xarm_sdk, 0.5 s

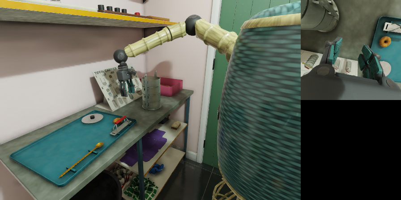R 762 -306 139, -13 -1 -99, 17 98 -4, 58. Base. Camera 192 504 471, 42 -83 -37, -90 -44 -3
arm.set_servo_cartesian([761.7, -305.9, 139.5, -177.9, -7.1, 169.9])
arm.set_gripper_position(441)
base.move(0.0, 0.0, 0.0)

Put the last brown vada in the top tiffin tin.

arm.set_servo_cartesian([736.9, -198.2, 91.7, -179.4, -12.1, 171.8])
base.move(-0.1, 0.0, 0.0)
